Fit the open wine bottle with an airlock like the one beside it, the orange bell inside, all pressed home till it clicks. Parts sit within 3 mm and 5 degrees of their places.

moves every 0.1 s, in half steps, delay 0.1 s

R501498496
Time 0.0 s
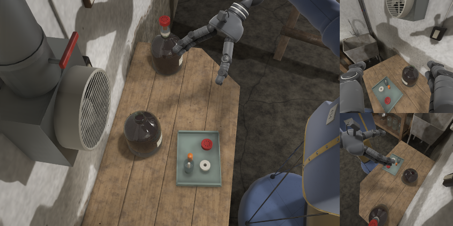C560 R518700408438548438433508574152t500408677i515590678m485590678e605715544

B499498500
B496492501
R504496499 B493483503
B490475504
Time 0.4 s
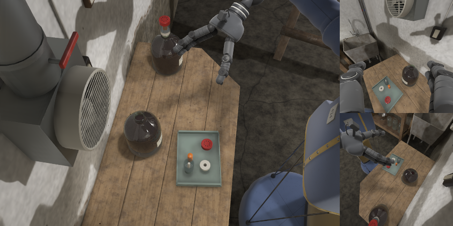C560 R519701409438548438433508574152t500408677i515590678m485590678e606715546

B487468504
B485463505
B483459506
B481456507
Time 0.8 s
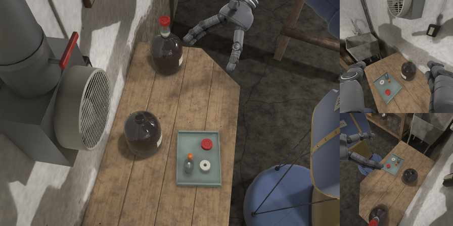C560 R527700419438548437432508573152t500408677i515590678m485590678e613715557

B481454507
B481454506
B482456506
B484460506
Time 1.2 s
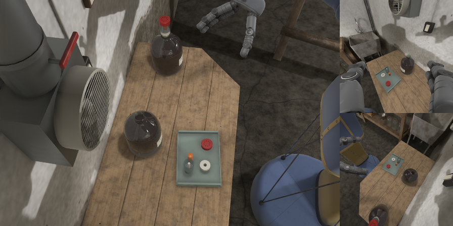C560 R540700436440548436430508571152t500408677i515590678m485590678e621715573

B486465505
B488471504
B491478503
B494486502
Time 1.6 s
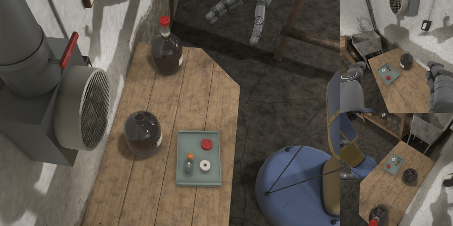C560 R548700446441548435429508570152t500408677i515590678m485590678e627715586

hold
hold
hold
R497510492502498504500t500508500i500492500m500492500
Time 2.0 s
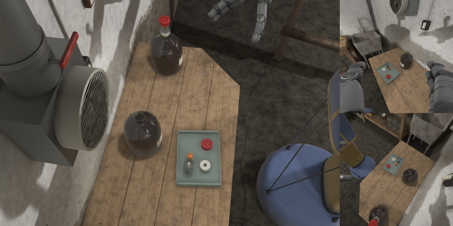C560 R549700448441548435429508570152t500408677i515590678m485590678e628715588

R493524487504498506500t500512500i500488500m500488500
R480544474507496507500t500511500i500489500m500489500
R468558459509494511500t500509499i500490499m500490499
R462568449511494511500t500507499i500489499m500489499
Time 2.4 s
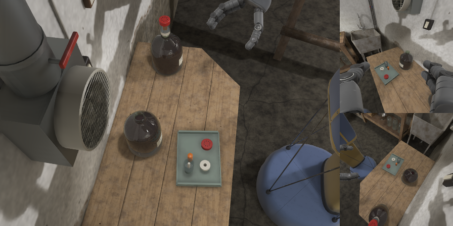C560 R545708444441548435427502568136t500420677i515578679m485578679e625719587

R459574445513494509500t500506500i500489500m500489500
R459576443515494507500t500506500i500488500m500488500
R459574443514494505500t500507500i500487500m500487500
R459572441514494501500t500508500i500488500m500488500
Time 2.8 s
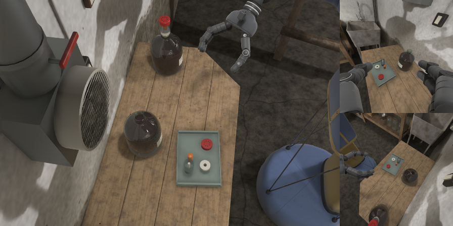C560 R536725432441550437423491564114t500428677i515564678m485564678e612730578

R459572439516494499500t500508500i500488500m500488500
R460572435516496499500t500508500i500488500m500488500
R464572435516496497500t500509500i500488500m500488500
R468570432516496497500t500510500i500488500m500488500
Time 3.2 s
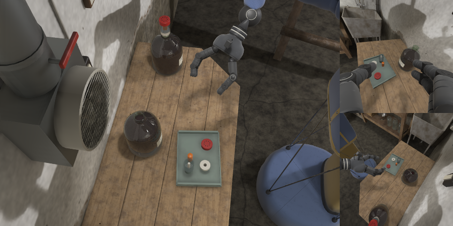C560 R526742419445558440420485559090t500438677i515550678m485550678e597737565

R472570430516496497500t500510500i500488500m500488500e443498449
R478572430514496497500t500509500i500488500m500488500e450480454
R482570431514496497500t500511500i500488500m500488500e452474458
R488568431512496499500t500512500i500489500m500489500e455444468
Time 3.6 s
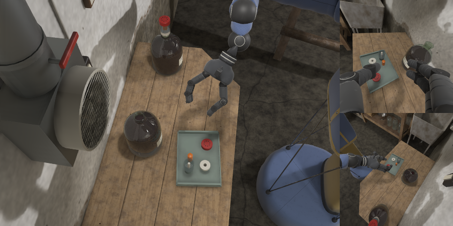C560 R520759404449565445418481554064t500449677i515536678m485536678e583737552

R492566432510496501500t500512500i500495500m500495500e457412472
R496568432508496501500t500512500i500496500m500496500e457402466
R502570430506496501500t500512500e454398456
R507566435504496504500t500501500e458406451
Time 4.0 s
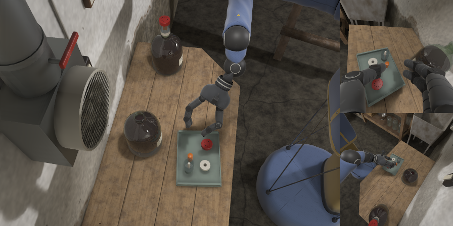C560 R518775389450569448416477550042t500464677i515528678m485528678e572721543

R509558443503496506500t500503499i500495499m500495499e464418449
R510544457503496506500t500504500i500499500m500499500e472434454
R510528471t500506499i500498499m500498499e483456467
R507512485t500508498i500496499m500496499e493474485
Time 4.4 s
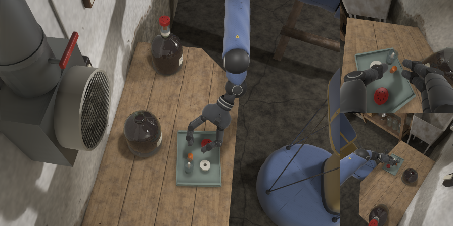C560 R519786379449569448416473547035t500468676i515525678m485525678e563702530

R503502494t500499500i500501500m500501500e500492498
R502498498t500500501i500502501m500502501e502500504
hold
hold
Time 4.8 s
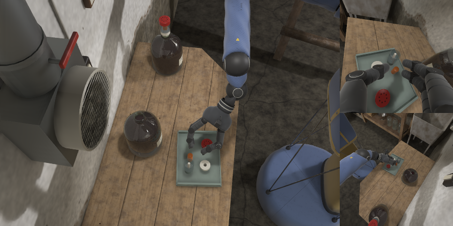C560 R520788377449569448416473547031t500471676i515525678m485525678e561698527

Ri500501500m500501500
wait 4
R504496496
hold
hold
R502498498
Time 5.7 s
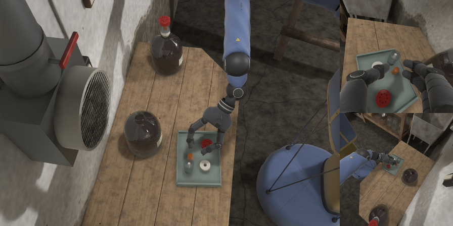C560 R520788377449569448416473547032t500472677i515526678m485526678e561698527

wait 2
R496508494e500486496
R487522491e492460479
R477534488500500502500e487438461
R473544488e484436449
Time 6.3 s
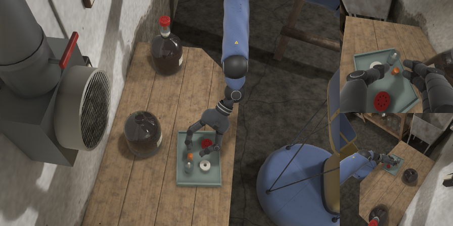C560 R518791376449568448416473547032t500472677i515526678m485526678e560694524

R475544492e486448453
R484538495e489466461
R494530499e492480473
R500522500e494490482
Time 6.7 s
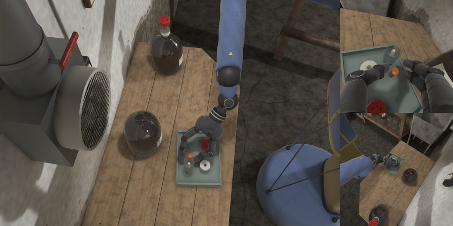C560 R513800374449568448416472547032t500472677i515526678m485526678e556682513

R502512498e497498492
Re500500500
hold
hold
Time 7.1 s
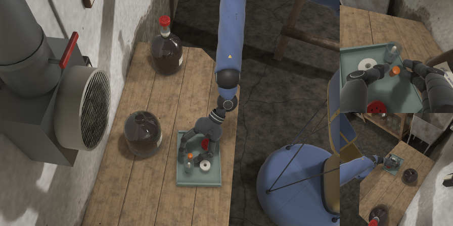C560 R513803375449568448416473547032t500472677i515526678m485526678e556680510

Rt500506500m500496500
Rm500497501
Rt500506500m500497501
Rt500504500m500497501
Rm500496500
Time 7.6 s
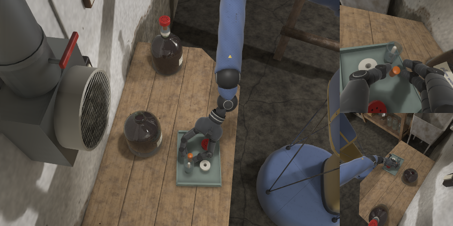C560 R513803374449568448416473547025t500477677i515526678m485524679e556680510

Rm500495500
Rm500495499
Rm500495499
Rm500494499
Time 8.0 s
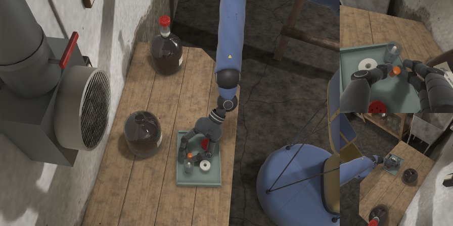C560 R513803374449568448416473547021t500480677i515526678m485519679e556680510

hold
Rt500501499m500495499
Rt500502499m500494499
R502498498t500504499
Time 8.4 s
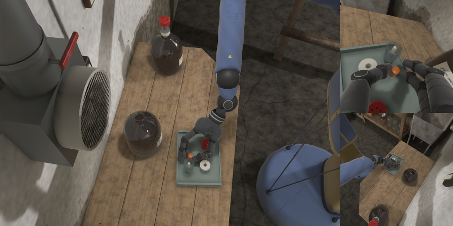C560 R513803374449568448416473547020t500479677i515526678m485516679e556680510

R502490498t500505499m500493498
R502480498t500506498m500492497
R502472498
R504464500
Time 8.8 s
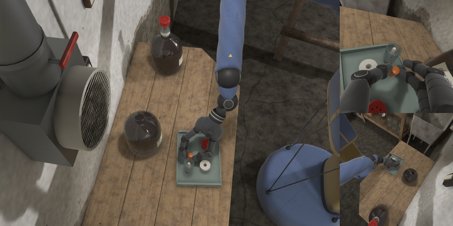C560 R513801375449568448416473547019t500479677i515526678m485515679e556678510

R510450501500504500500
R516438503500508500500e514446501
R518434504500510500500t500501500e513444493
R518440502500508500500e514450495
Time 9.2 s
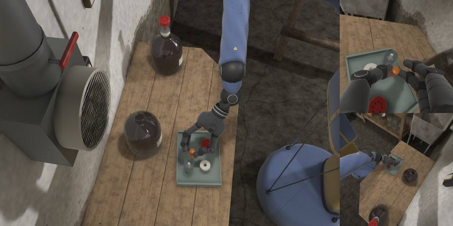C560 R514791375447568449417473549018t500480677i515526678m485515679e558669511

R514456501500506500500t500501500
R510472501502504500500t500503499
R504486500t500505498m500492497
Rt500507498
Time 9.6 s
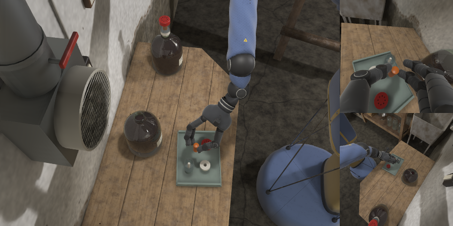C560 R518781376445568452420473553020t500478677i515526678m485514678e561660509

R502498498
hold
hold
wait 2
R494498482
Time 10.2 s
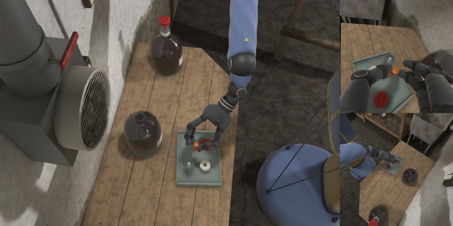C560 R518781377445568452420472553019t500479677i515526678m485514678e561659509

R485498465500500502500
R477498448502500502500
R475500440502500502500
R480506450e482510449
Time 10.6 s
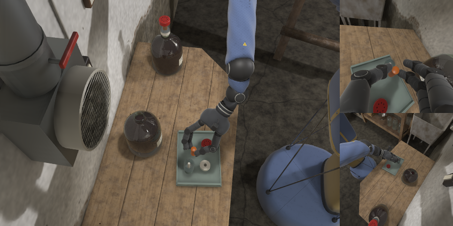C560 R514781370444568453420472553019t500479677i515526678m485514678e558660502

R487514467
R495520484
R500524496
R502526500
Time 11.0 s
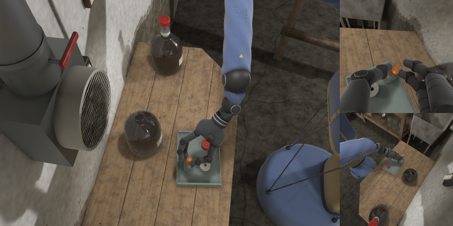C560 R511783363444568453420471553019t500479677i515526678m485514678e555662494

R502524498
R502512496
hold
R502498498
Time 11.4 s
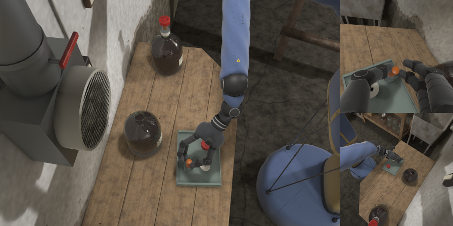C560 R510789363444568453420471553019t500479677i515526678m485514678e554667494

hold
hold
hold
Rt500501500m500497499
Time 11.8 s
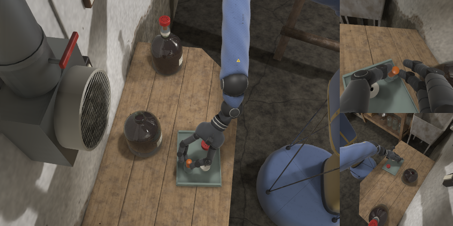C560 R510789363444568453420471553019t500479677i515526678m485514678e554667494

R502496498t500499500m500499500
R502488498t500499500i500502500m500501500
R504480500t500498500i500503500m500503500
R506474503502502500500t500497500i500505500m500504500
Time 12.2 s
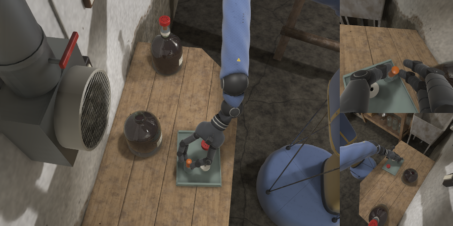C560 R510788363444568453420471553022t500477678i515527678m485515679e554666494

R513476511t500492499i500508500m500512499
R526492526500506498500t500485499i500515500m500521499
R540512545497510494500t500484499i500516500m500522499e509502535
R549522556495510492500i500510500m500515500e512508543
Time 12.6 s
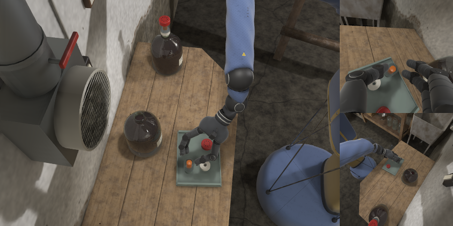C560 R515785367443569455422472556045t500466677i515538678m485529678e556662496

R553524562497512492500i500502500e512510549
R558524563497512492500i500496500e512516549
R555524561497512494500e512516549
R549522554497510494500e512514543
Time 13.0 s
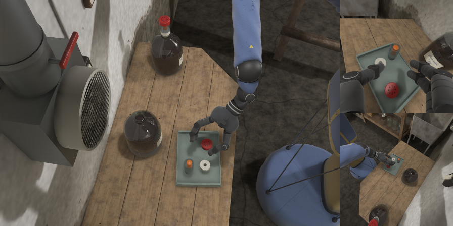C560 R527791382443570457426478563061t500458676i515542678m485540678e558664506

R540518543499508494500e509514535
R529512532500506496500e508510527
R520506518500504496500e508506519
R511502507
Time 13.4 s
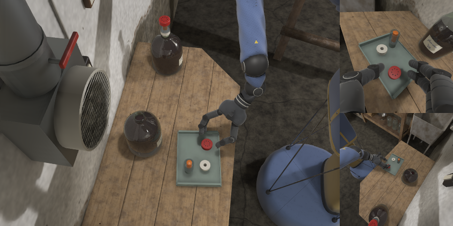C560 R534794391443572459429482568060t500458676i515541678m485540678e560666513

hold
hold
R500496498
hold
hold
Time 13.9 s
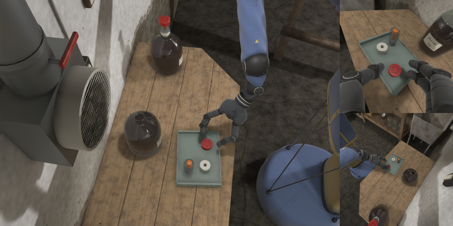C560 R535795392444572460429482568060t500458676i515541678m485540678e561666514

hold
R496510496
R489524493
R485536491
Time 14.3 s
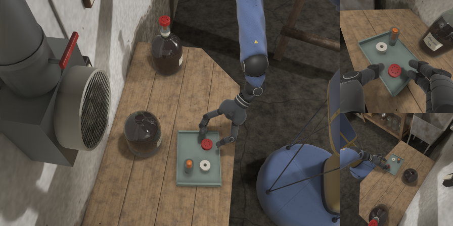C560 R534796392444572460429482568060t500458676i515541678m485540678e561667515

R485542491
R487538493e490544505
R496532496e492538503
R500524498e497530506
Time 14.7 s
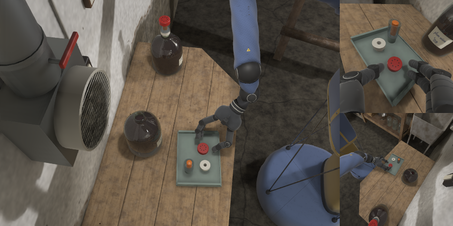C560 R531805390444572460429482568060t500458676i515541678m485540678e558676514

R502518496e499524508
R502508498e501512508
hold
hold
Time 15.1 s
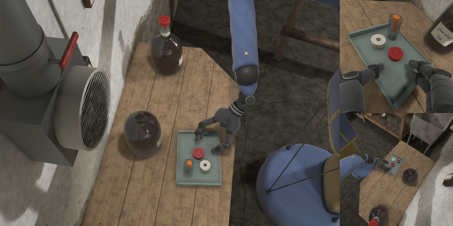C560 R531808390444572460429483568060t500458676i515541678m485540678e557680514

hold
R502488498
R502476498500500502500
R499466494500498502500
R495464490502494500500
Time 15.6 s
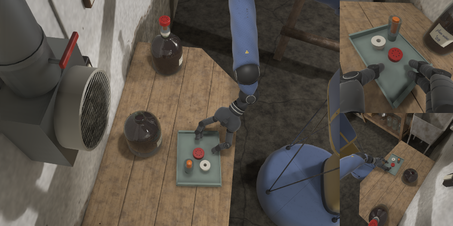C560 R531806390443572460429482568060t500458676i515541678m485540678e558679515

R489464483502486498500
R484468473504478496500
R481468471504474496500
R482470471504476496500e511476511
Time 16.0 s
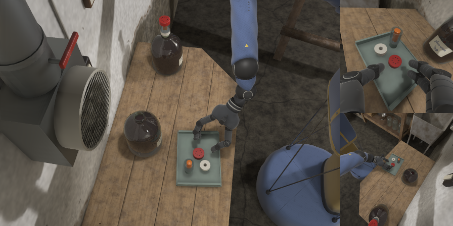C560 R528799387449573455422482560060t500458676i515541678m485540678e560672516

R486478477502482498500e506484505
R491484485502486498500
R497492492
hold
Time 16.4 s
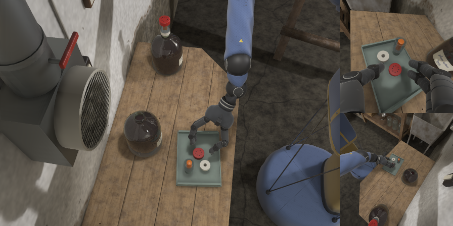C560 R525794382458575450414483548060t500458676i515541678m485540678e561668516

hold
hold
hold
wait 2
R497510494
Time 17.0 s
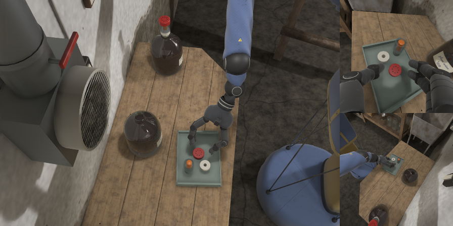C560 R525794382458575449413483547060t500458676i515541678m485540678e561668517

R493524493
R491538493
R489544493
R493540493
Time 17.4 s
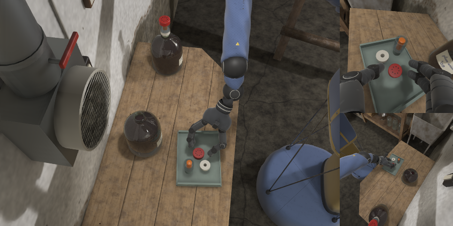C560 R523800381458576450413484547060t500458676i515541678m485540678e560672515

R497530494
R500522496
R500516498e496514498
R502508500
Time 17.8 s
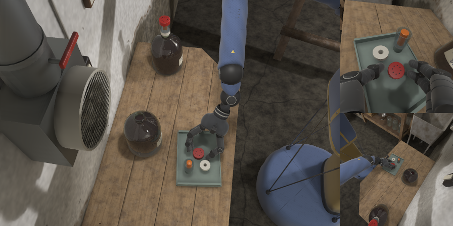C560 R522807380458575449413484547060t500458676i515541678m485540678e557679514

hold
hold
Rt500504500m500496501
Rt500506501
Rm500496501
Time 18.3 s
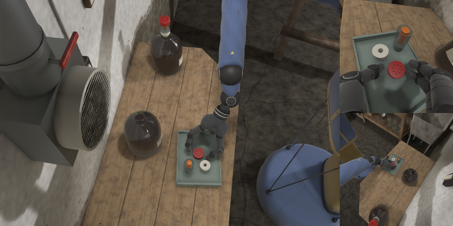C560 R522808380458575449413484547059t500459676i515541678m485540678e557680514

Rt500504500m500495500
Rm500494500
Rt500503500m500494500
Rt500502500m500494500
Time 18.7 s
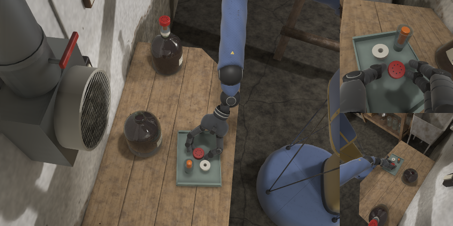C560 R522809381458575449413484547051t500464677i515541678m485535679e557680514

Rm500494500
Rt500502500m500493499
Rt500503500m500494499
Rt500504500m500496499
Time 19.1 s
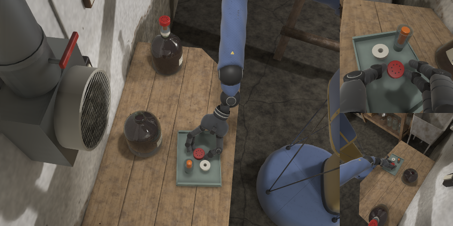C560 R522809380458575449413483547048t500465677i515541678m485530679e557680514

hold
hold
R502490498
R500480496
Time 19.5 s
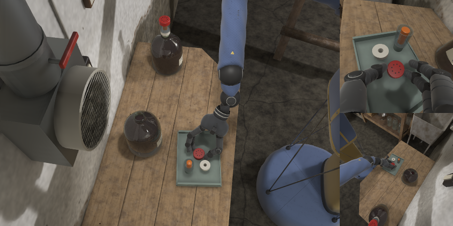C560 R522808381458575449413484547047t500466678i515541678m485530679e557680514

R500468496
R499460494500502500500
R493444485500510500500
R488432475500516500500e501442462
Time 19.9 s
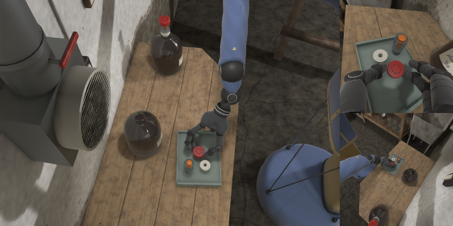C560 R522801380457575450414484549047t500466678i515541678m485530679e558675514

R487428471502518500500
R488434473502516500500
R490450479500512500500
R493466487500508502500
